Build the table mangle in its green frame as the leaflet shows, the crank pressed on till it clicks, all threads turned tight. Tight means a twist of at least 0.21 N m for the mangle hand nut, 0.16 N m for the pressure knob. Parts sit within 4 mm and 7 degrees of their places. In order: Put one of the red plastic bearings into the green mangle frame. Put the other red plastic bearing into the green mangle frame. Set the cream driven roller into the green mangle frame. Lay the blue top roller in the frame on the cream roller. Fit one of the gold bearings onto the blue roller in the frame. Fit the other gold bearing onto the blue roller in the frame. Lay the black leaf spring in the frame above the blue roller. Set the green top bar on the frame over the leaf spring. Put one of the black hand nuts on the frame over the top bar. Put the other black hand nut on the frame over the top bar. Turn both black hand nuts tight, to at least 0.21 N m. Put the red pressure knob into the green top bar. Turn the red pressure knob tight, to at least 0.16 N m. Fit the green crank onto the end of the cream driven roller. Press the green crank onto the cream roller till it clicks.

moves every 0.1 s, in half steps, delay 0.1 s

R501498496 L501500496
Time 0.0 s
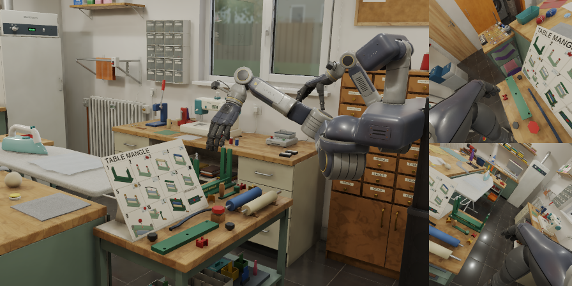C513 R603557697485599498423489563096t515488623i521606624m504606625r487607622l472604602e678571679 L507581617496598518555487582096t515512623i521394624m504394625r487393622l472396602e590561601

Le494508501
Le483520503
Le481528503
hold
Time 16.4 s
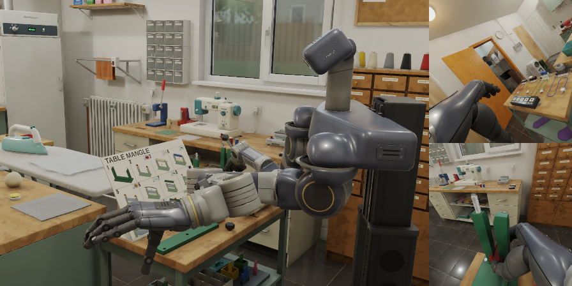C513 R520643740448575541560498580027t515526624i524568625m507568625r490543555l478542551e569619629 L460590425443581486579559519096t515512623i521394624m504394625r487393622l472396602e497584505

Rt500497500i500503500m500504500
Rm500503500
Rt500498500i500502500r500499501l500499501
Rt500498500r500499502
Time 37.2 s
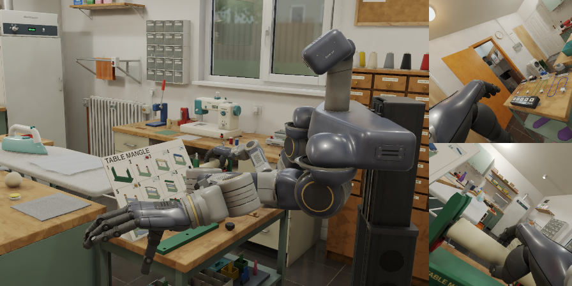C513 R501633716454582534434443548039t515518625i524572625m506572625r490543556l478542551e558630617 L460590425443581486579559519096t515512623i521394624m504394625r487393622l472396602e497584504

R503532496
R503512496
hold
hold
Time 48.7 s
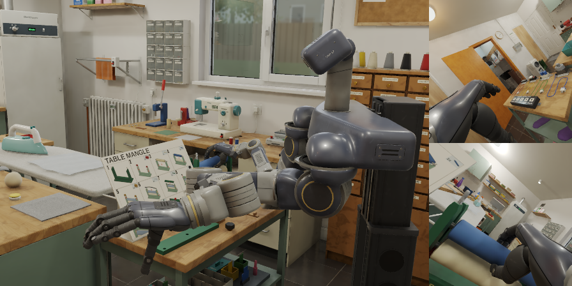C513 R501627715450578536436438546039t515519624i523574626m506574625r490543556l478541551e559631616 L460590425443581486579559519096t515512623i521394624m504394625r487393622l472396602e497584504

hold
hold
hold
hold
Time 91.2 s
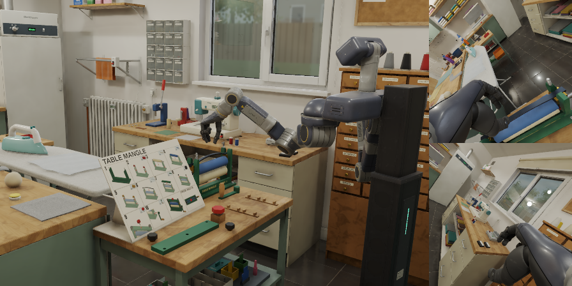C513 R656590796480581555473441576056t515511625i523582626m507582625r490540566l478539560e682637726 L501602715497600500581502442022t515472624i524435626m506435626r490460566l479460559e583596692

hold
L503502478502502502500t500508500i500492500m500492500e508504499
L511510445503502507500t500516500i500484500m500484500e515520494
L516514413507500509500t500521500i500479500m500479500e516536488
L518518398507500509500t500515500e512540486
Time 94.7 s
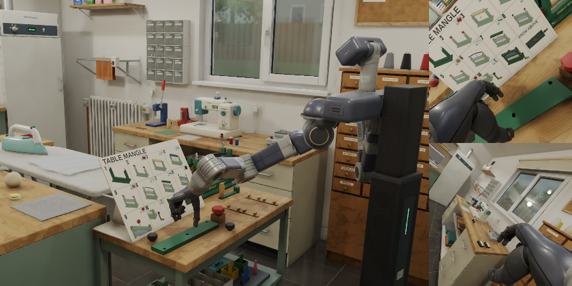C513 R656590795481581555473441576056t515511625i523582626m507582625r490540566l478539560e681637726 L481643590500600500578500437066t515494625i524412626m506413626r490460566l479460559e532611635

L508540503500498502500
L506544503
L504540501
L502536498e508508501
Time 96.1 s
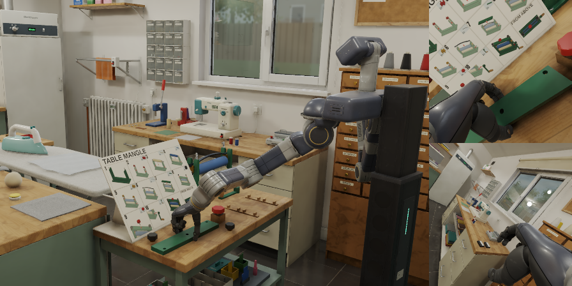C513 R656590795480581555473441576056t515511625i523582626m507582625r490540566l478539560e681637725 L482657591499600500578500438055t515488625i524419626m507418626r490460566l479460559e536616636

Lt502476495i499511498m499512497r500500497l500500497
L502494500t501476495i499513498m499514497r500500497
L502466500i499513498m500514497r500500497l501500498
L502430502r500500497l501499498
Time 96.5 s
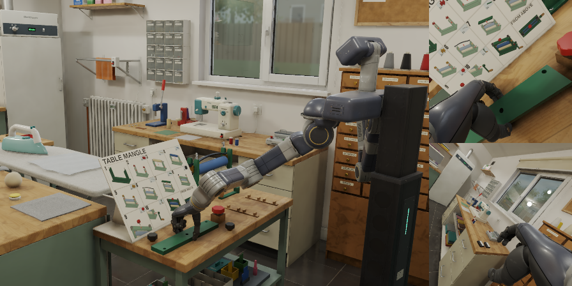C513 R656590795481581555473441576056t515511625i523582626m507582625r490540566l478539560e681637725 L482657591500600500578500438051t515484624i523419625m506419625r490460562l479460556e536616636

L502406502t501476495r500500497l501499498
L504396503e472456500
L504390503r500499497l500500498e470450499
L503390505e470444499
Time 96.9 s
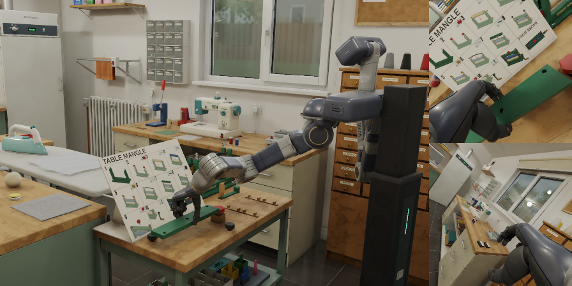C513 R655590795481581555473441576056t515511625i523582626m507582625r490540566l478539560e681637725 L482640591499600499578500438050t515485624i523419625m506419625r490460559l479460554e532610637

L503388505e464410513
L503384507t501477496i499511499m500512498r499499499l500499498e461370528
L505382509e471354530
L507384509e486366522
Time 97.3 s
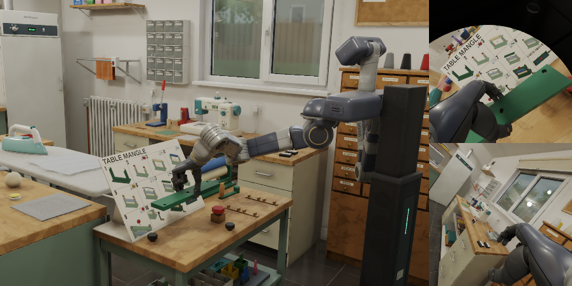C513 R655590795481581555473441576056t515511625i523582626m507582625r490540566l478539560e681637725 L482616592499600500578500438051t515485624i524420625m507419625r490459557l479459552e524591639

L507384517t501478496i499510499r500499499l500499500e501376520
L508388528t501479496m499511497e512392526
L509396548t501480496r500499499e526406542
L512406565500498500500i500509499e540410557
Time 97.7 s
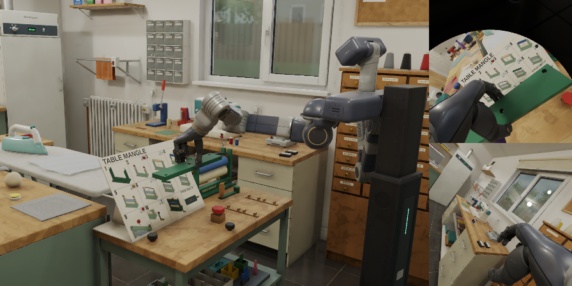C513 R655590795481581555473441576056t515511625i523582626m507582625r490540566l478539560e682637726 L483593596499600500578500438051t515485625i523419625m507419626r490458556l478458551e524564644

L517426584e555422575
L519448598t501478496i500510499e560450582
L520468606t501477496i499511499m500512498e560484584
L520482608t501476495m500512497e562502583
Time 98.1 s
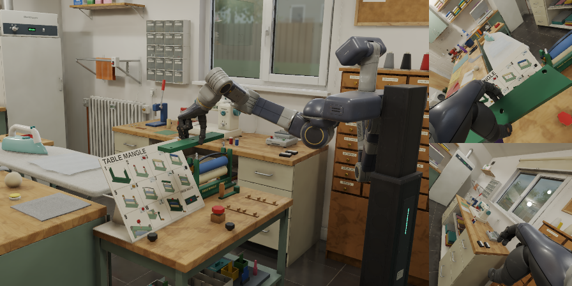C513 R656590795481581555473441576056t515511625i523582626m507582625r490540566l478539560e681637726 L486577614500600500579500438051t515485624i524420625m506420625r490457556l478458551e534548659

L519492610500498500500
L519496610t502477496
L520496608
L520496608502500500500e574520560
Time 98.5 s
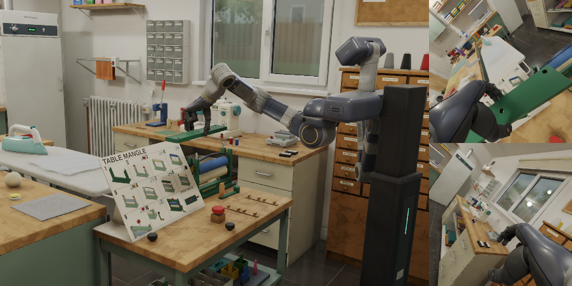C513 R655590795481581555473441576056t515511625i523582626m507582625r490540566l478539560e682637726 L489576638500600499579500439051t515485624i524420625m506419625r490457556l478458551e548551677

L520494608t501478496i499510499e573520552
L520494608e572524546
L520496608500498500500t501479496i499509499m500511497e567526537
L519496610e566522531
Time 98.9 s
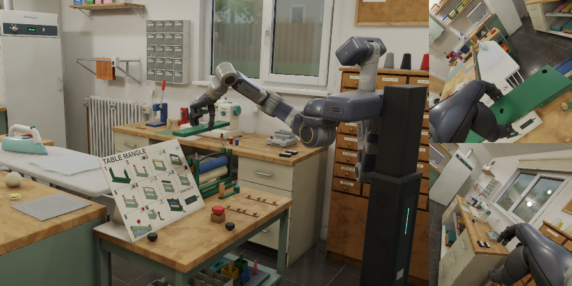C513 R656590795481581555473441576056t515511625i523582626m507582625r490540566l478539560e682637726 L493576662499600500580500439051t515485624i524420625m506420625r490457556l478458551e563556688

L518496608e563524526
L518498608e554520519
L518504606502498500500e550524516
L518512606e545528513
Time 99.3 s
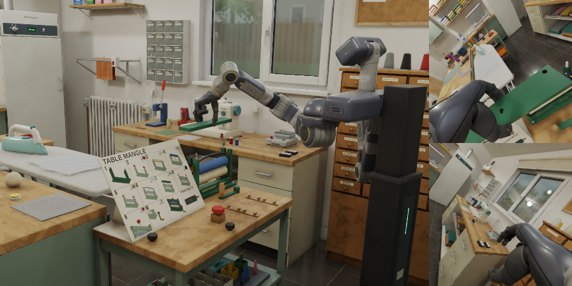C513 R656590796481581555473441576056t515511625i523582626m507582625r490540566l478539560e682637726 L497576687500600499580500440051t515485624i523420625m507420625r490457556l478458551e577561694

L517526602
L516544592
L512570565
L506590537t501478496i500510499
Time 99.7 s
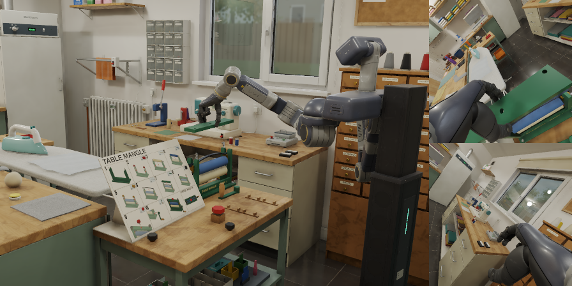C513 R656590796480581555473441576056t515511625i523582626m507582625r490540566l478539560e682637725 L500583709500600500581500441051t515485624i523420625m507420625r490457556l478458551e586569696

L501588516
L501572506
L502540502500498500500
hold
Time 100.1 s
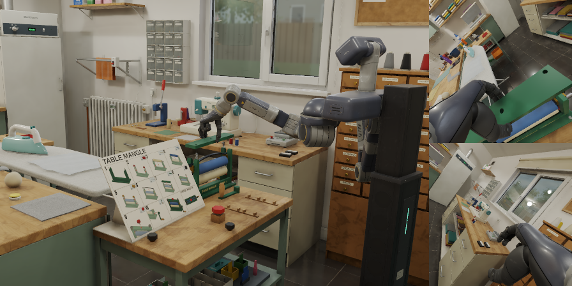C513 R656590796480581555473441576056t515511625i523582626m507582625r490540566l478539560e682637725 L501602716500600500581500441051t515485624i524420625m507420625r490457556l478458551e590581696

hold
hold
hold
hold
L501494496
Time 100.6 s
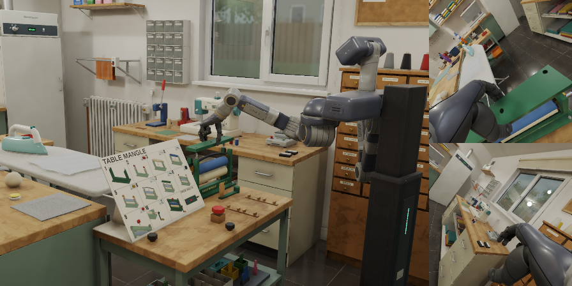C513 R656590796480581555473441576056t515511625i523582626m507582625r490540566l478539560e682637725 L501603716500600500581500441051t515485624i524420625m507420625r490457556l478458551e591583696

L501494494
hold
Lt501479496
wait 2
L501500496500500502500
L503506494497500504500
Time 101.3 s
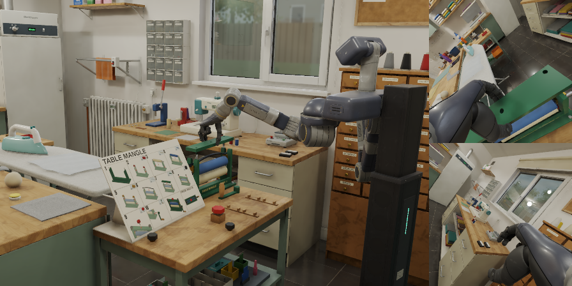C513 R656590796480581555473441576056t515511625i523582626m507582625r490540566l478539560e682637725 L501603716500600500581500441051t515485624i524420625m507420625r490457556l478458551e591583696

L503510494497500504500
L501510496
L500510498
L501508496
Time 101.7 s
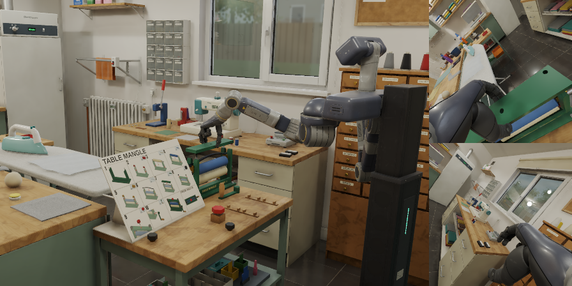C513 R656590796480581555473441576056t515511625i523582626m507582625r490540566l478539560e682637725 L501606715498600498581501442051t515485624i524420625m507420625r490457556l478458551e592585696

hold
hold
hold
L500506498
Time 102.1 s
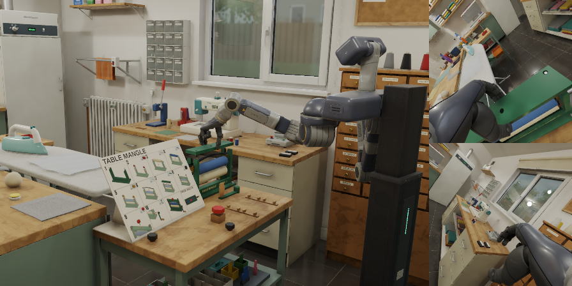C513 R656590796480581555473441576056t515511625i523582626m507582625r490540566l478539560e682637725 L501608715498600498581501442051t515485624i524420625m507420625r490457556l478458551e592586695

L500516498
L502518498
L501514496
L501508496
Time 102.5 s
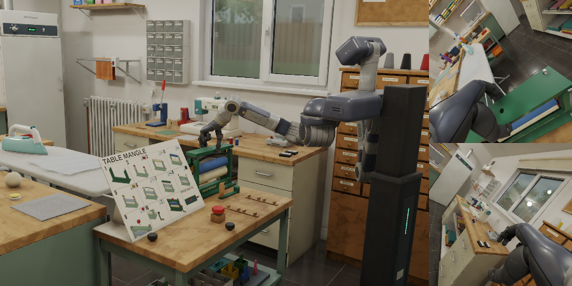C513 R656590796480581555473441576056t515511625i523582626m507582625r490540566l478539560e682637725 L501611715498600498581501442051t515485624i524420625m507420625r490457556l478458551e592588695

hold
Lt502479496i498510499m499511498
hold
L500498498t502484497i499507499m499509498
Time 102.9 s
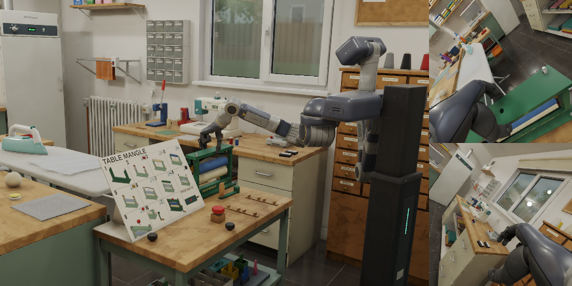C513 R656590796480581555473441576056t515511625i523582626m507582625r490540566l478539560e682637725 L501613715498600498581501442051t515485624i524420625m507419625r490457556l478458551e593589695

Lt500495500i500503500m500503500
Lt500501500i501499500m501499500
Lt500502500i501498500m501498500
Lt500503500i501497500m500497500
Lt500504500i500496500m500496500
Lt500507500i500495500m500495500r500502504l501502503
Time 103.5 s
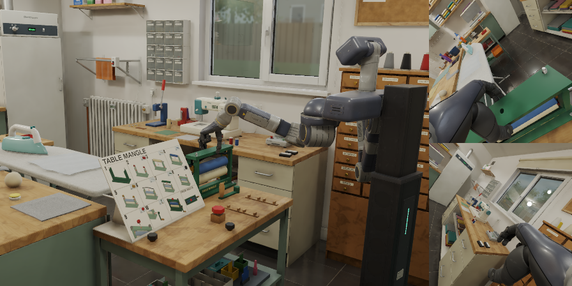C513 R656590796480581555473441576056t515511625i523582626m507582625r490540566l478539560e682637725 L501612715498600498581501442057t515489624i525417626m507417626r490457556l478458551e593589695

Lt500505500r500501504l500501503
Li499498500m499498500r500502507l500501504
L501500496l500501502
L501496496r500500504l501502504
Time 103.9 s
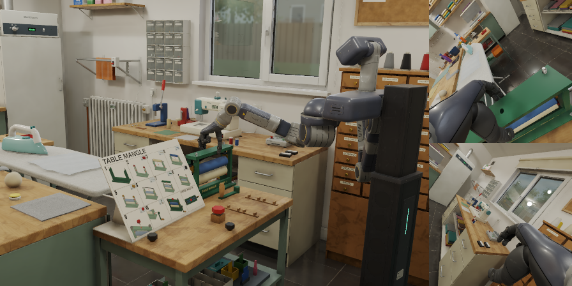C513 R656590796480581555473441576056t515511625i523582626m507582625r490540566l478539560e682637725 L501612715498600498581501442066t515494624i524413626m506413626r490459562l478459555e593589695

L501482496r500500502l501501504
L503464496r500500502l501501503e495476505
L507446491l500500502e497462508
L516436486r500500501
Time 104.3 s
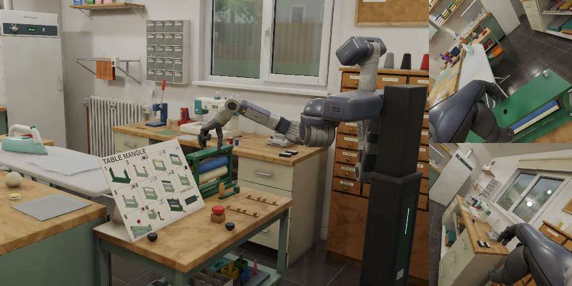C513 R656590796480581555473441576056t515511625i523582626m507582625r490540566l478539560e682637725 L501607715498600498581501442067t515494624i523412626m506413626r490460565l479461559e592587695

L528438478t500499500r500500501
L532450475
L521472481
hold
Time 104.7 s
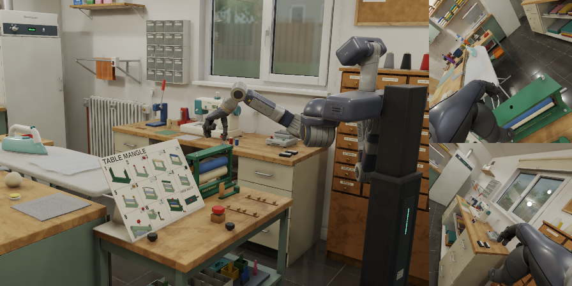C513 R656590796480581555473441576056t515511625i523582626m507582625r490540566l478539560e682637726 L507595711498600498581501442066t515494624i523412626m506413626r490460566l479461560e594581696

hold
hold
hold
L501498496
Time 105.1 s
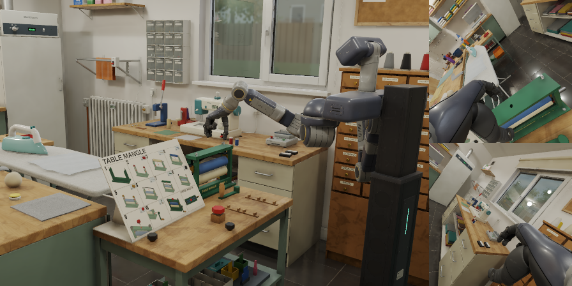C513 R656590796480581555473441576056t515511625i523582626m507582625r490540566l478539560e682637726 L507595711498600498581501442066t515494624i523412626m506413626r490460566l479461560e595580696

B498503503
B493513514
B487527528
B480540541
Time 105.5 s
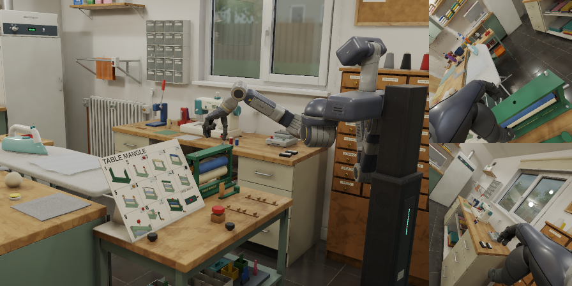C513 R651591794479581554471442576056t515511625i523582626m507582625r490540566l478539560e679637724 L505595705497600497583501444066t515494624i523412626m506413626r490460566l479461560e593580693

B475547549
B473550552
B475548550
B478541543
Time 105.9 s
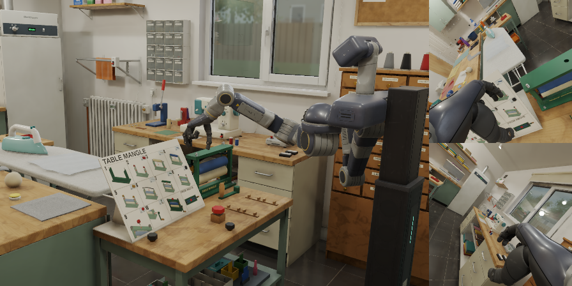C513 R618590768471581551460441570056t515511625i523582626m507582625r490540566l478539560e659637708 L487595658499600498590501457066t515494624i523412626m506413626r490460566l479461560e578580665

B484530533
B491517519
B497508509
B498513512
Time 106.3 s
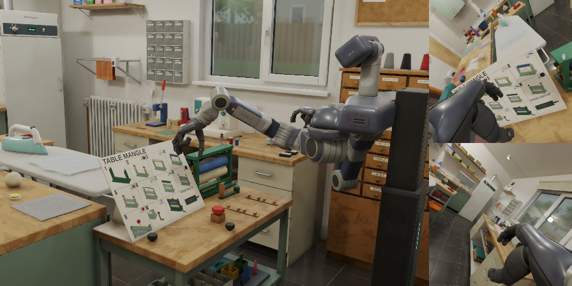C513 R603590753467581549454441567056t515511625i523582626m507582625r490540566l478539560e646637693 L481595632499600498593501464066t515494624i523412626m506413626r490460566l479461560e570580643

B495527525
B491541539
B488551548
B487556552
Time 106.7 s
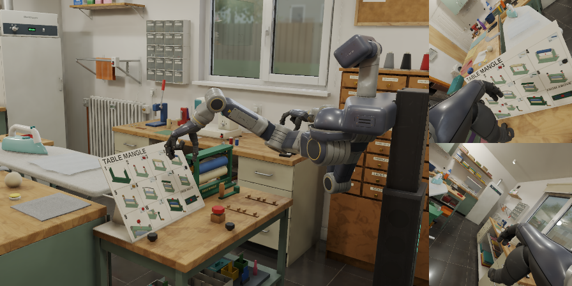C513 R585591740463581545449442563056t515511625i523582626m507582625r490540566l478539560e636637684 L474595609498600497596501473066t515494624i523412626m506413626r490460566l479461560e563580629

B487554550
B489547544
B492536534
B495522521
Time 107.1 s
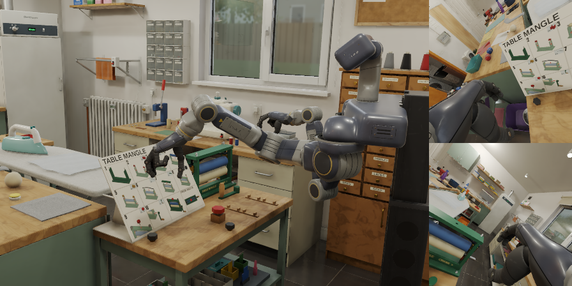C513 R558590707457581540440441554056t515511625i523582626m507582625r490540566l478539560e615637661 L467595562499600498599501487066t515494624i523412626m506413626r490460566l479461560e552580595

hold
hold
hold
hold
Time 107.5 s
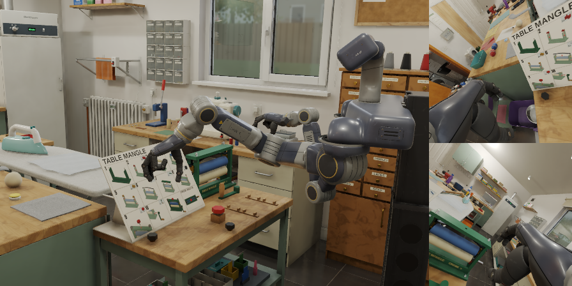C513 R554590704456581538439441553056t515511625i523582626m507582625r490540566l478539560e611637655 L466595557499600497599501489066t515494624i523412626m506413626r490460566l479461560e550580587

hold
hold
hold
hold
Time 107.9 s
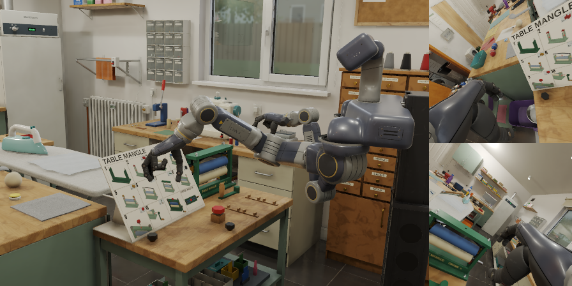C513 R554590703456581539439441553056t515511625i523582626m507582625r490540566l478539560e611637655 L466595556499600498599501489066t515494624i523412626m506413626r490460566l479461560e550580587

hold
hold
L496522510505488507500t500494500i500505500m500506500
L490546523512478516500t500488500i500511500m500512500
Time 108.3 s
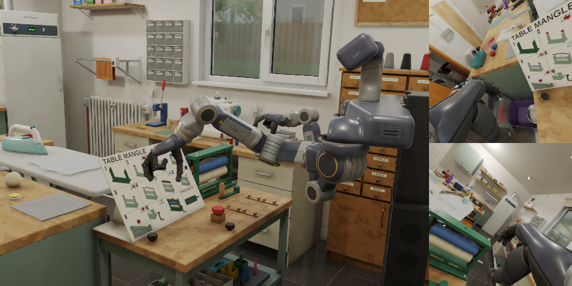C513 R554590704456581538439441553056t515511625i523582626m507582625r490540566l478539560e611637655 L466596557498600498600501490066t515494624i523413626m506413626r490460566l479461560e550580587

L489558531513474518500i500511500m500512500
L489558531513472518500t500497500i500501500m500502500
L487560532512470516500t501489498i500505499m500505498r500500498l500500498e552556504
L487564534512468514500t500501500i500502500m500502500r500501500l501500500e549550499
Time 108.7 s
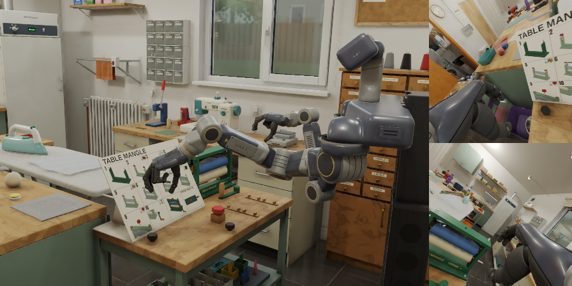C513 R554590704456581538439441553056t515511625i523582626m507582625r490540566l478539560e611637655 L463608564485599506598514511047t515484625i523421626m506423626r490460566l479461560e559593589

L484568538509468507500t500492499i500507499m500507499r500500499l500500499e535544495
L482570540506466501500t499503501i500501501m500500501r500500501l500500501e517532493
L480566539501466492500
L480562537500468488500i500499500
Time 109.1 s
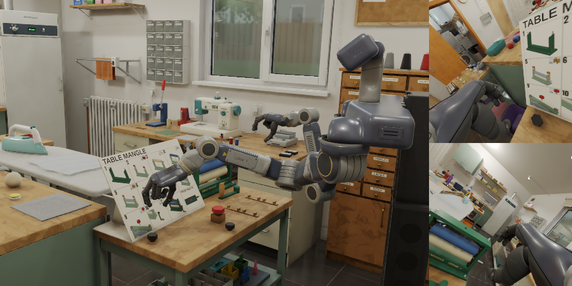C513 R554590703456581538439441553056t515511625i523582626m507582625r490540566l478539560e611637655 L459623573480598506592516536037t515479624i523426626m506427625r490460565l478461559e567602588

L482560536499470482500t500501500
L483556534499470480500
L481552531497472479500
L484548528497474481500
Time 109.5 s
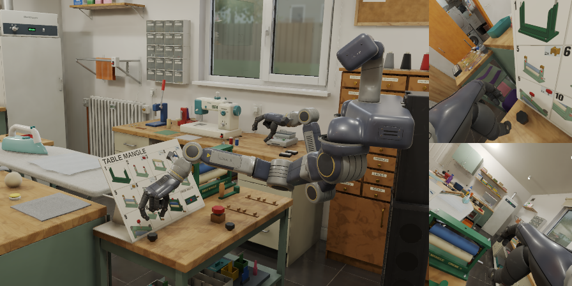C513 R554590703456581538439441553056t515511625i523582626m507582625r490540566l478539560e611637655 L455636581493600501583505555040t515481625i523426625m506426626r490460566l478461559e560601586

L491528517500484490500
L499508504
hold
hold
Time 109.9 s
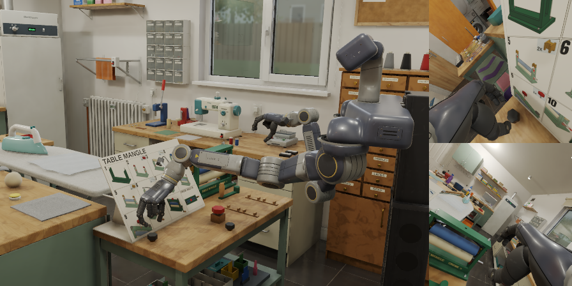C513 R554590703456581538439441553056t515511625i523582626m507582625r490540566l478539560e611637655 L453642584500600500577500563040t515481624i523426625m506426626r490460566l478461559e551598583

L502528498500502498500
L502556498e498518490
L501564496e498518490
L501550496
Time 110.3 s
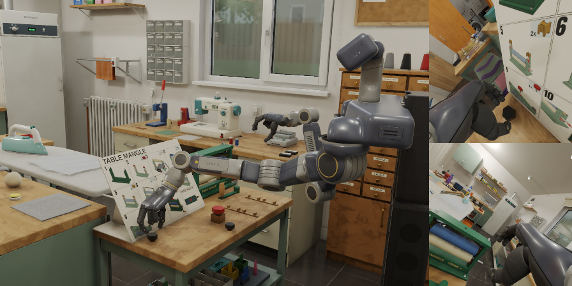C513 R554590703456581538439441553056t515511625i523582626m507582625r490540566l478539560e611637655 L453649584501600500578500562040t515481624i523426625m506426626r490460566l478461559e551600582

L503528496
L503508496
hold
hold
Lt500494500i500508500m500506500
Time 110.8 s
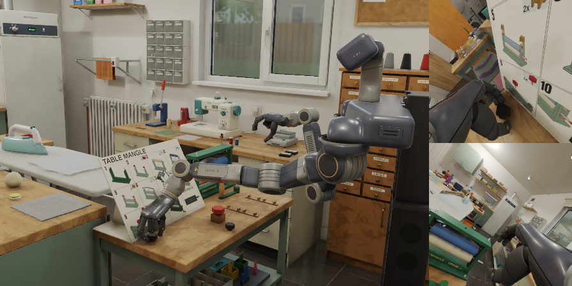C513 R554590703456581538439441553056t515511625i523582626m507582625r490540566l478539560e611637655 L454655584500600500578500562040t515481624i523426625m506426626r490460566l478461559e551603581

Li500510500
Li500504500m500506500
Lt500495500i500504500m500506500
Lt501496499i500501500m500502499
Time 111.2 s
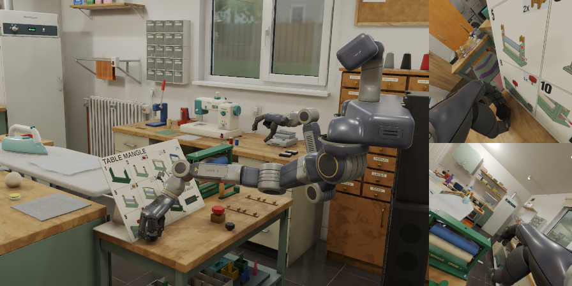C513 R554590703456581538439441553056t515511625i523582626m507582625r490540566l478539560e611637655 L454655584500600500578500562029t515476625i524432625m506432626r490460566l478461559e551603581

Lt501491498i499505499m500504498r500500498l501500498
Lt501485496i499507498m500505497r500500497
Lm500506497l501499497
L502482498t501484496i499509498m500507498r500500497
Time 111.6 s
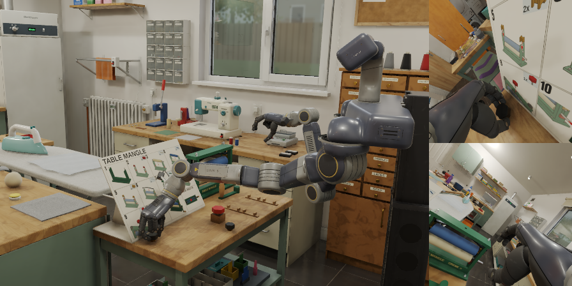C513 R554590703456581538439441553056t515511625i523582626m507582625r490540566l478539560e611637655 L453655584500600500578500562026t515474624i523433625m506433625r490460564l479461558e551603581

L502454498r500500497l501500498
L500428498l500500498
L500414498t502484496m500508498r500500497l500500498
L501414496i499509497m500508497l500500498
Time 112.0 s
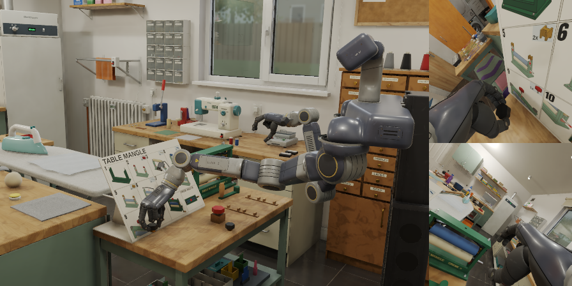C513 R554590703456581538439441553056t515511625i523582626m507582625r490540566l478539560e611637655 L453644584500600500578500563026t515474624i524434626m506433625r490460561l479460555e552600582

L503422496r500499497l500499498e494460511
L503446496t502483495l500499498
L502476498
Lm500507498r500499498l500499498
